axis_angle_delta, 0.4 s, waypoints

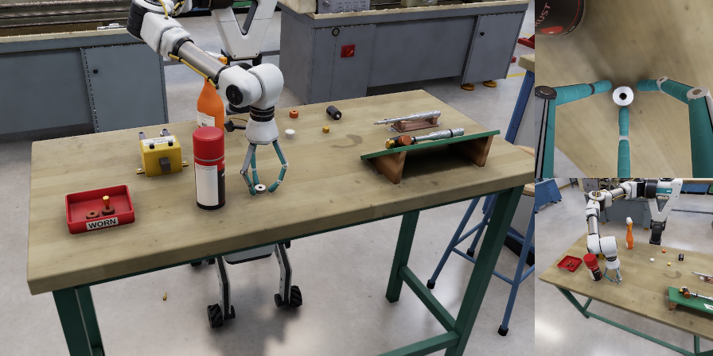R 653 -146 998, 0 0 -100, -53 85 0, 40, tips 0 -26 200, 23 13 199, -23 13 200. Base. Camera 1678 -504 1714, -79 29 -54, 33 94 3

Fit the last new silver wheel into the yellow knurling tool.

position: 0.2 0.0 -0.1; gripper: 2.5; thumb: 0.0 1.1 0.0; index: -0.6 -0.3 0.0; middle: 0.7 -0.4 0.0
base: 0.0 0.0 0.0
